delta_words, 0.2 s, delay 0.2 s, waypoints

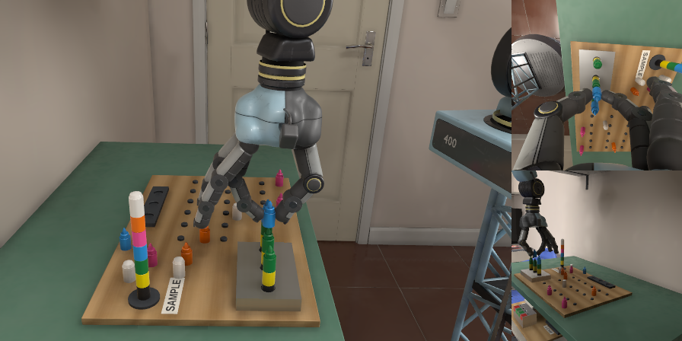R 30 290 556, -3 100 0, -100 -3 -3, 13, tips 0 -19 175, 30 94 177, 0 17 177, -30 95 176. Camera 425, 1 39 92, 100 -3 0

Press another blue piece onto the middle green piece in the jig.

R down 8 away 1 tipaway 0 close 12t500513495i500501499m500480492r500500500
